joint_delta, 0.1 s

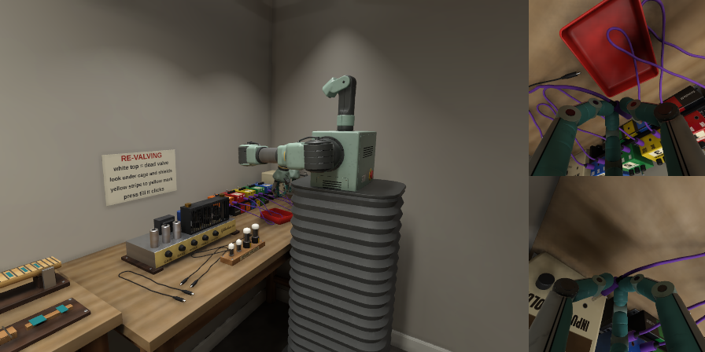R joints 98 64 -120 73 -96 67 65, 538 -531 66, 20 5 -98, -20 98 1, 5, tips 0 -13 145, 6 7 143, -4 8 143. L joints 86 -11 -92 92 -143 108 148, 421 -173 121, 24 -5 -97, 19 98 0, 7, tips 0 12 145, 7 -9 143, -4 -9 143. Torso joints 422. Base. Camera -313 1092 482, 54 -83 -17, -84 -54 1

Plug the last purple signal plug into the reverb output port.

R495490503483507501491513t500524485i477483479m523481477 L500500500500500500500513t500475485i476519479m521520479 B500500500
